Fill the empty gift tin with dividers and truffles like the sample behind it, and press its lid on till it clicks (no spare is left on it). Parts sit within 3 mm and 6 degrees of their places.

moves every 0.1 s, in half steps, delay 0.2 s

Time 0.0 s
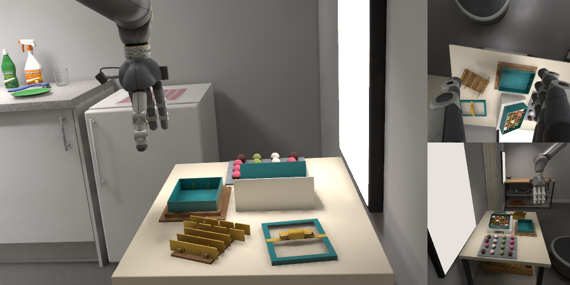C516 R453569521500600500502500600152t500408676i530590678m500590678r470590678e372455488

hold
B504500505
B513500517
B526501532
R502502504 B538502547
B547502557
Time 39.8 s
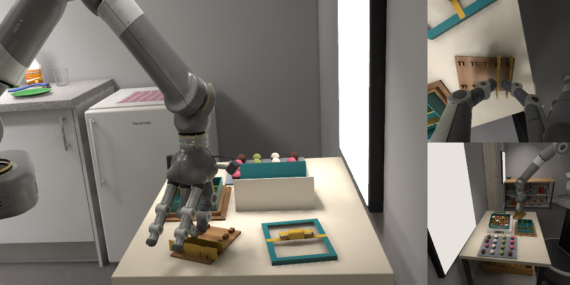C516 R481613480497600494452493412008t500483676i530624657m500515679r470625657e420476517

R500512500
R500506500
Rm500501500
Rm500502500
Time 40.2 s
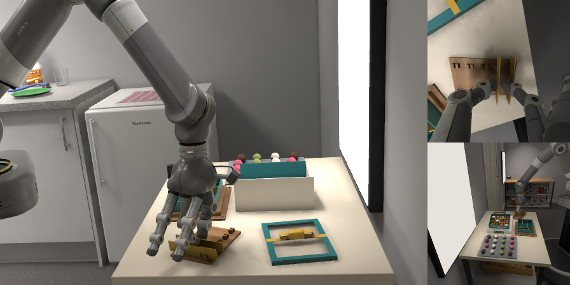C516 R480619479497600494452493412007t500483676i530624657m500514678r470625657e423479517

hold
Rt500504500m500497501
R501502503t500505500m500497501
R503502503t500505500m500496501
R503500503t500505500m500495500
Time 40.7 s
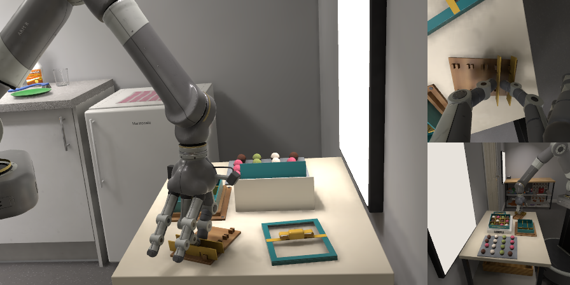C516 R480619479497600493452493412005t500484676i530624657m500512678r470625657e423479517

Rt500502499i500499501m500496498r500499501
R500492500t500504498i500494505m500492496r500496503
R500484500t500505497i500493506m500491495r500493506
R500470500500498500500t500506498i500492506m500490496r500493506
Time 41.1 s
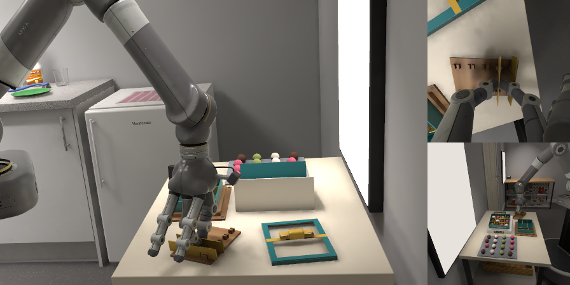C516 R481619480496600494452493412000t500488676i530624657m500510679r470624657e423479517

R499458502t500506498i500492506r500492506
R499450517500494500500i500492506r500492506
R498452539500490500500i500492505r500492506
R495462564499486502500i500492505r500492505
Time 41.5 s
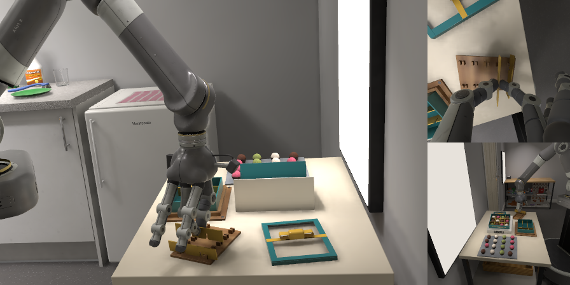C516 R480612480497600493454493412000t500488676i530614665m500509678r470615665e419476517

R492476584499482502500i500492505r500492505
R492488598500478500500i500492505
R490496603500478500500i500492505r500494503
R491500606500478500500i500493504
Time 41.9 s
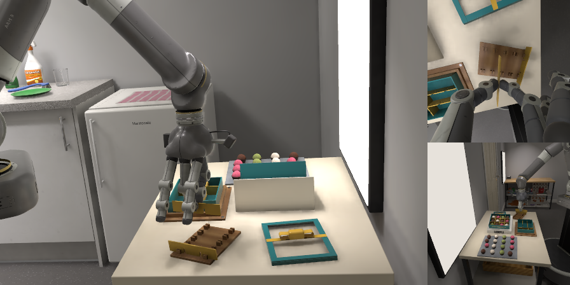C516 R479604496498600493465492407000t500488676i530605671m500509678r470606671e410471521

R492500604500478500500r500495502
R491502600502480501500r500495502
R493504591502484501500r500495502
R495510568500488500500
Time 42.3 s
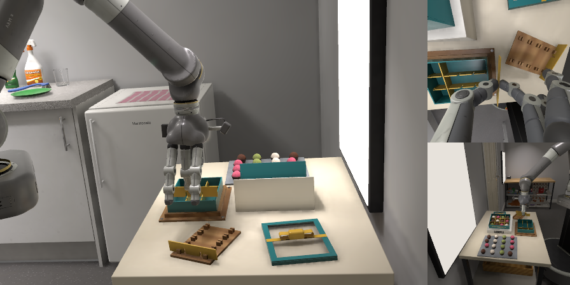C516 R477604517499600492479492403000t500488676i530598675m500509678r470600674e404470528

R494518546500492500500
R498518523
R501514507
hold
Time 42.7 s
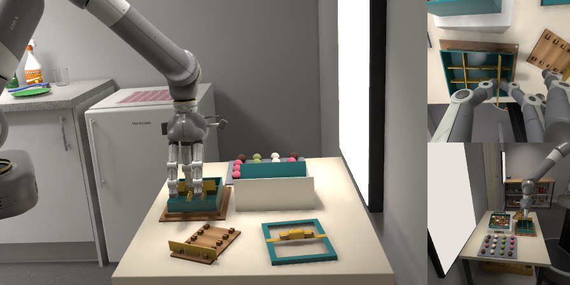C516 R476607533499600492489492401000t500488676i530597676m500509678r470596676e402472533

hold
hold
R500500500
hold
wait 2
